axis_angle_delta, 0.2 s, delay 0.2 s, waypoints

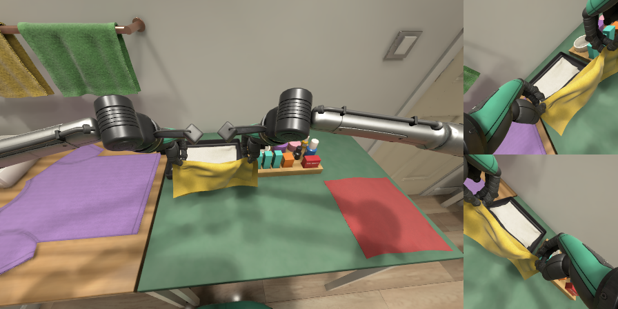R 468 -91 948, 0 0 -100, 98 18 0, 0, tips 17 45 121, 23 59 125, 5 56 124, -10 43 56, -22 42 51. L 469 104 945, 0 0 -100, -99 16 0, 0, tips 19 -50 120, 24 -61 126, 6 -52 123, -10 -43 56, -22 -42 51. Base. Head -5 36. Camera 149 -7 1282, 71 -7 -70, -9 -100 1

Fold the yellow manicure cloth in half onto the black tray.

right position: 1.7 2.5 0.1; rotation: 0.42 0.21 -0.88 1.6; thumb: 0.1 1.9 -0.9; index: -0.2 -1.4 -0.5; middle: 0.0 -1.1 -0.6; ring: 0.0 0.0 0.0; little: 0.1 -0.1 0.0
left position: 1.7 2.6 0.0; rotation: 0.42 0.23 -0.88 1.6; thumb: 0.0 -1.5 -0.7; index: -0.3 1.7 -0.6; middle: -0.1 0.8 -0.4; ring: 0.0 0.0 0.0; little: 0.1 0.1 0.2
base: 0.0 0.0 0.0
head: 0.1 -0.9
